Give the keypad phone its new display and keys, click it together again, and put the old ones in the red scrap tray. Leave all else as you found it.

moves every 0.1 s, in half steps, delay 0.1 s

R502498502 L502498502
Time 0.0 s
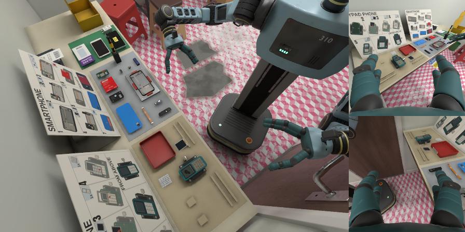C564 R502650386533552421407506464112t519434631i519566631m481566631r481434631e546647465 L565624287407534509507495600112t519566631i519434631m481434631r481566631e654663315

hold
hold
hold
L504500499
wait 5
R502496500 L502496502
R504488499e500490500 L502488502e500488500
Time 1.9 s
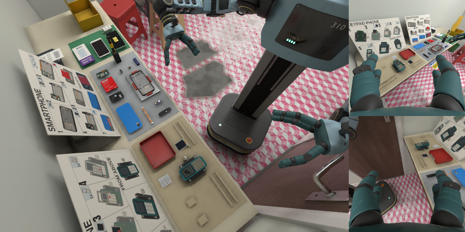C564 R502636386533552421407505464112t519434631i519566631m481566631r481434631e545635465 L565610287407535509507495600112t519566631i519434631m481434631r481566631e653651315

R502444502e500446500 L502444502e500446500
R504444501e500446500 L504444501e500446500
R504444501e500446500 L504444499e500446500
R504446501e500446500 L504446499e500446502
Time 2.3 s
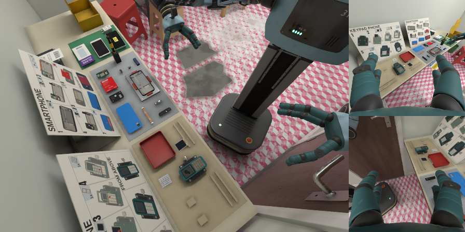C564 R502627386533552421407505464112t519434631i519566631m481566631r481434631e545626465 L565600287407535509507495600112t519566631i519434631m481434631r481566631e653642314

R502446502e500446500 L502446500e500446502
R502446500e500446500 L502446502e500446502
R502442500e498446500 L502444502e500446500
R502444500e498446500 L504444501e500446500
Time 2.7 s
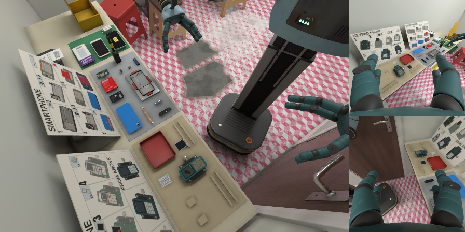C564 R502618386533552421407506464112t519434631i519566631m481566631r481434631e545617465 L565591287407534509507495600112t519566631i519434631m481434631r481566631e653632315

R502444502e500446500 L504444501e500446500
R504444501e500446500 L504444501e500446500
R504446501e500446500 L502446502e500446500
R504448501e500448500 L502448500e500448502
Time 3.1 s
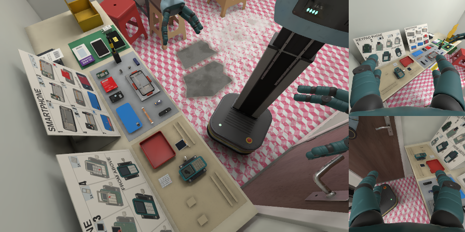C564 R502608386533552421407505464112t519434631i519566631m481566631r481434631e545607465 L565582287407534509507495600112t519566631i519434631m481434631r481566631e653623314

R502452500e502448500 L502454500e503450504
R502462500e504452499 L504464499e506456509
R502476500 L504476501e505470507
R504488501 L504488501
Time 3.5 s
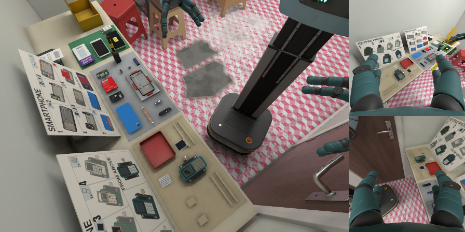C564 R502601385533552421407506464112t519434631i519566631m481566631r481434631e546599465 L565575287407534509507495600112t519566631i519434631m481434631r481566631e653615315

hold
hold
hold
B502498500
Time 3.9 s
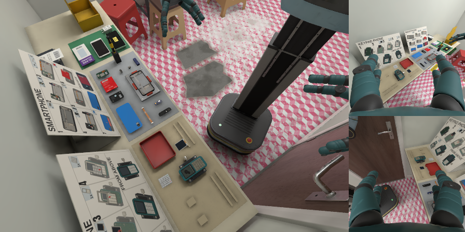C564 R502600386533552421407506464112t519434631i519566631m481566631r481434631e546597465 L565574287407534509507495600112t519566631i519434631m481434631r481566631e654613316

B507492500
B515484500
B524475500
B532467500
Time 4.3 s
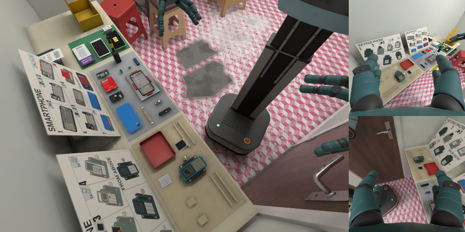C564 R497600385533552421407505464112t519434631i519566631m481566631r481434631e542597464 L561574286406534509507496600112t519566631i519434631m481434631r481566631e650613315

B537461500
B542457499
B545453499
B546451500
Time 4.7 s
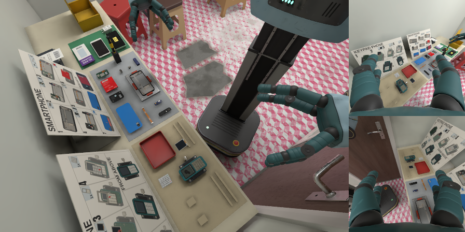C564 R473600380533552421407505464112t519434631i519566631m481566631r481434631e520597460 L536574281407534509508495600112t519566631i519434631m481434631r481566631e628613310

B546451500
B545453499
B542457499
B537462500
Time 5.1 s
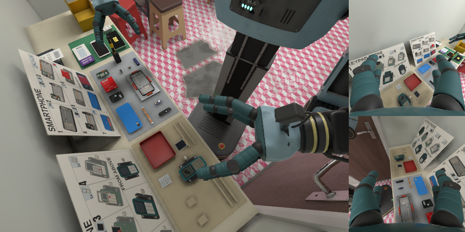C564 R445601374533552421407506464112t519434631i519566631m481566631r481434631e493597454 L508574276407535509508495600112t519566631i519434631m481434631r481566631e600613305

B531468500
B523475500
B515483500
B507492500
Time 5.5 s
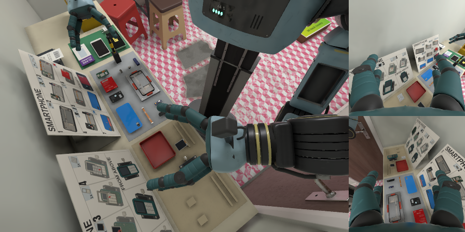C564 R428601371533552421407506464112t519434631i519566631m481566631r481434631e474597451 L491574272407535509508495600112t519566631i519434631m481434631r481566631e582613301

hold
hold
hold
hold
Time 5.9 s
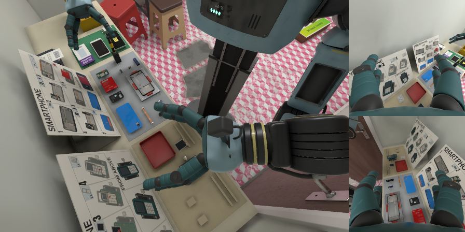C564 R428600371533552421407505464112t519434631i519566631m481566631r481434631e472597450 L491574272406534509508496600112t519566631i519434631m481434631r481566631e579613301

hold
hold
hold
hold
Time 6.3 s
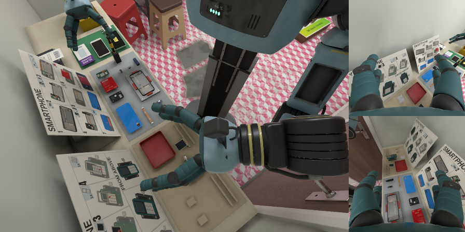C564 R426600371533552421407506464112t519434631i519566631m481566631r481434631e471597450 L489574272407535509508495600112t519566631i519434631m481434631r481566631e579613300

hold
hold
hold
L504508501500498498500t500490500i500510500m500510500r500490500
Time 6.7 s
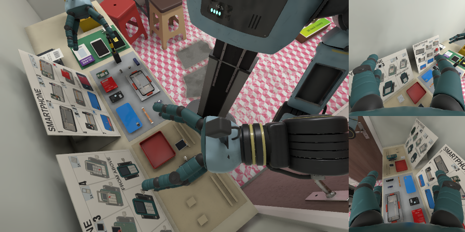C564 R427600371533552421407506464112t519434631i519566631m481566631r481434631e471597450 L490574272407534509508495600112t519566631i519434631m481434631r481566631e579613300

L509518502501496496500t500488500i500512500m500512500r500488500
L515540503501492494500t500489500i500511500m500511500r500489500
L519560505502488489500t500489500i500511500m500511500r500489500
L521584506503482485500t500489499i500511500m500511500r500489500
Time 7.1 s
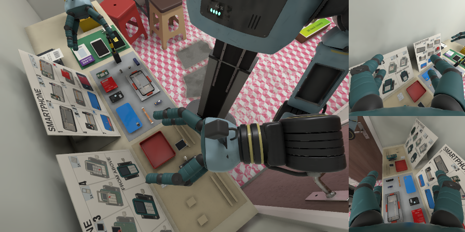C564 R427600371533552421407506464112t519434631i519566631m481566631r481434631e471597450 L491578272407537506505495600092t519554631i519445631m481445631r481555631e580614302

L523598506505480481500t500489494i500511496m500511496r500489496
L524608508504478479500t500488487i500511490m500511490r500489490
L524610508502476479500t500484483i500515484m500515484r500485484
L526610507502476479500t500487486i500515484m500515484r500485484
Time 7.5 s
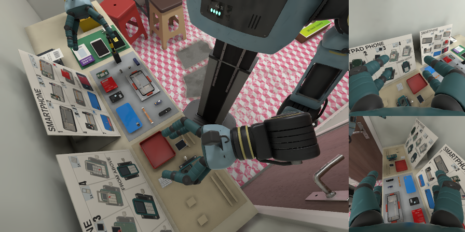C564 R427600371533552421407506464112t519434631i519566631m481566631r481434631e471597450 L494595273411546497493493599063t519538623i519459626m481459626r481541626e587619310

L526610507503476481500t500497497i500508494m500508494r500492494
L526610507503476481500t500496499i500509497m500509497r500491497
L526612507503474481500t500498498i500503496m500503496r500497496
L526612507502474479500t500494496i500508496m500508496r500492496
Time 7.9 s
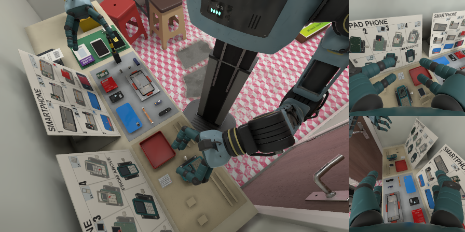C564 R427600371533552421407506464112t519434631i519566631m481566631r481434631e471597450 L498614274418556486478492597040t519528615i519472616m481472616r481528616e595622320

L526612507503474481500t500488493i500518490m500518490r500482490
L525610505503474481500t500501499i500499498m500499498r500501498
L525610505501474482500t500498498i500504496m500504496r500496496
L526612507501474482500t500507502i500490502m500490502r500510502
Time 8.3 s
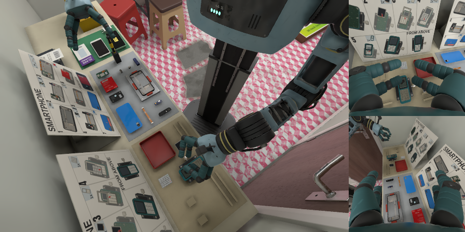C564 R427600371533552421407506464112t519434631i519566631m481566631r481434631e471597450 L502633275428564475463494593025t519522610i519481610m481481610r481519610e599623330

L526610507501474484500
L524600508499476486500
L523588506499478486500
L517564505500484490500
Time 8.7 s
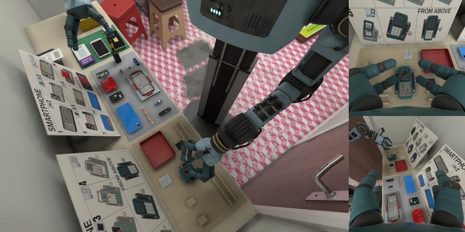C564 R427600371533552421407505464112t519434631i519566631m481566631r481434631e471597450 L506651275438571466449498586036t519527611i519474611m481474611r481526611e600624339

L513542502501488494500
L508524501499494496500
L506512499500496498500
hold
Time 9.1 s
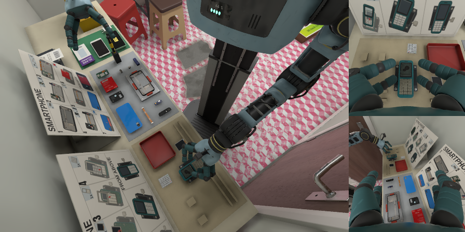C564 R427600371533552421407505464112t519434631i519566631m481566631r481434631e471597450 L508658276443573462444500583037t519527611i519473611m481473611r481527611e599623344

L502500500
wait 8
L504498499
hold
hold
hold
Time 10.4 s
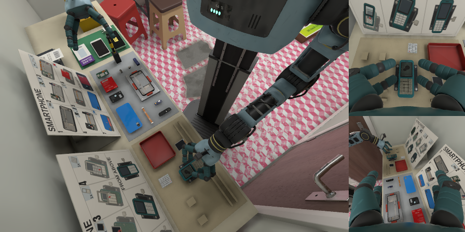C564 R427600371533552421407505464112t519434631i519566631m481566631r481434631e471597450 L508659276444573461443500582037t519527611i519473611m481473611r481527611e599623344

L502512502502500498500
L502526500503502495500
L502546500505502493500
L504562497506502489500
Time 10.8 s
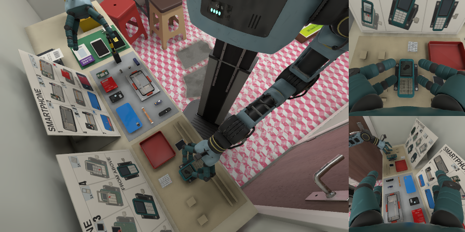C564 R427600371533552421407505464112t519434631i519566631m481566631r481434631e471597450 L508661276445574463444500583037t519527611i519473611m481473611r481527611e599623344

L504568499508502488500
L504562499506502489500
L504546499
L504530501
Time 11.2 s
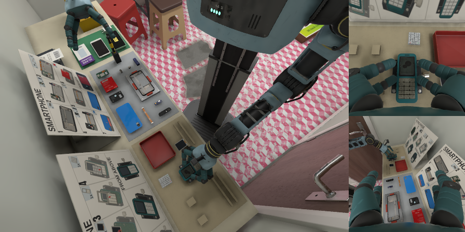C564 R427600371533552421407505464112t519434631i519566631m481566631r481434631e471597450 L508672275449579466445500583037t519527611i519473611m481473611r481527611e597624342

L502516502502500500500
hold
hold
hold
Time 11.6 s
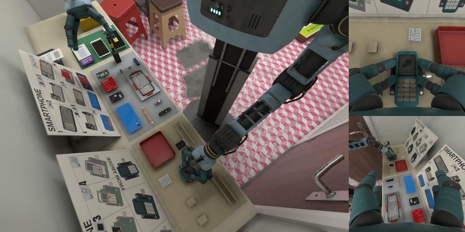C564 R427600371533552421407505464112t519434631i519566631m481566631r481434631e471597450 L508675276450580467445500583037t519527611i519473611m481473611r481526611e596624341

Lt500497498i500503498m500503498r500497498
hold
Lt500497498
Lt500496499i500503499m500504499r500501500
Lt500496500i500504500m500500499
Lt500497498i500506497m500506497r500494497
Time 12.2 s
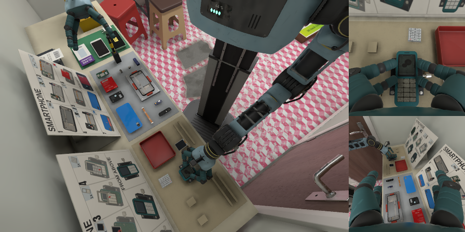C564 R427600371533552421407505464112t519434631i519566631m481566631r481434631e471597450 L508675276450580467445500583029t519522609i519477609m481475610r481526610e596624341

Lt500493494i500513491m500515491r500484491
Lt500489491i500518486m500522485r500477485
Li500514490r500478485
Lt500494495i500504498m500520487r500480487
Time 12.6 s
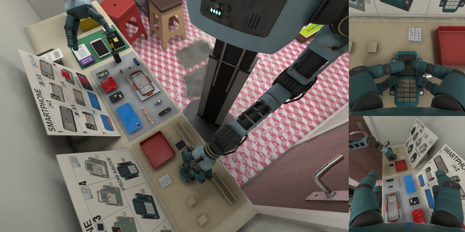C564 R427600371533552421407506464112t519434631i519566631m481566631r481434631e471597450 L508675276450580467445500583008t519515606i519491602m481475609r481525610e596624341

Lt500506503i500488508m500506499r500494499
L502498500m500507499r500493499
Lm500508499r500492499
L502496500t500502501m500509498r500491498
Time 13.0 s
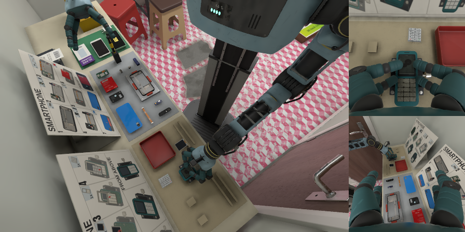C564 R427600371533552421407505464112t519434631i519566631m481566631r481434631e471597450 L508675276450580467445500583019t519519608i519484607m481475611r481525611e596624341

Lm500510497r500490497
L502496498m500511496r500489496
L502494498m500512495r500488495
Lm500513494r500487494
L500492498m500513493r500486493
Lm500514492r500485492
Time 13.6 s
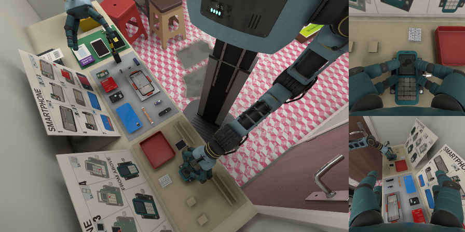C564 R427600371533552421407505464112t519434631i519566631m481566631r481434631e471597450 L509674276450580467445500583023t519520609i519481609m481475612r481525612e596624341

Lm500515492r500484491
L500494500m500516491r500483490
Lm500516490r500483489
Lm500517489r500482488
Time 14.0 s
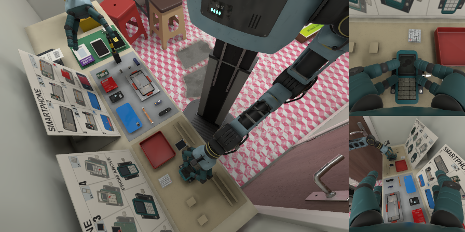C564 R427600371533552421407505464112t519434631i519566631m481566631r481434631e471597450 L509673276450580467445500583023t519520609i519481609m481475612r481525612e596624341

L500498498m500518488r500481487
hold
L500496498m500519487r500480486
Lm500520486r500479485
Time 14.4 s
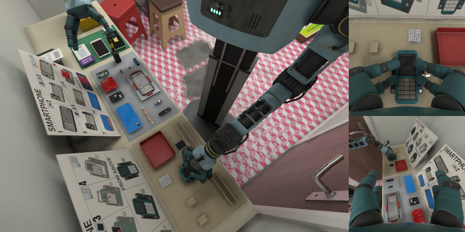C564 R427600371533552421407505464112t519434631i519566631m481566631r481434631e471597450 L508673276450580467445500583023t519520609i519481609m481475612r481525612e596624341

Lm500521485r500479484
Lm500521484r500478483
L500500498m500522483r500478482
Lr500477481
L502498498m500523482
